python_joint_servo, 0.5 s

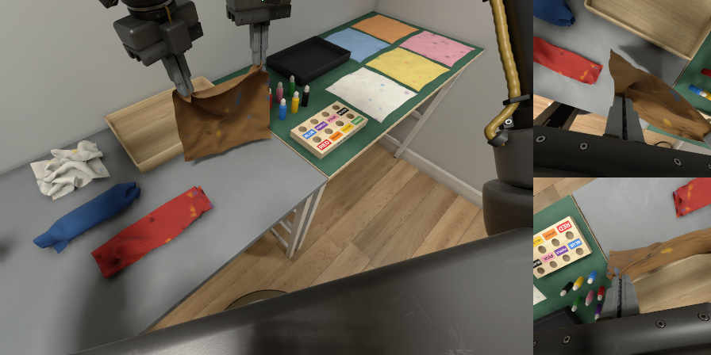R joints 130 3 -128 68 -72 52 -45, 594 -118 272, -2 4 -100, -26 96 4, 2. L joints 133 3 -114 87 -68 43 31, 520 40 273, 3 -5 -100, 60 -79 6, 2. Torso joints 630. Base. Head -14 55. Camera 120 -17 515, 56 -14 -82, -24 -97 0
right.servo_j([2.274, 0.049, -2.228, 1.192, -1.262, 0.904, -0.780])
right.gripper.move(0.002)
left.servo_j([2.328, 0.060, -1.995, 1.515, -1.179, 0.756, 0.546])
left.gripper.move(0.002)
torso.move(0.630)
base.move(0.000, 0.000, 0.000)
head.move(-0.243, 0.961)

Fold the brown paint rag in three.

right.gripper.move(0.004)
left.servo_j([2.327, 0.059, -1.996, 1.514, -1.180, 0.756, 0.545])
left.gripper.move(0.004)
base.move(0.000, 0.000, -0.001)
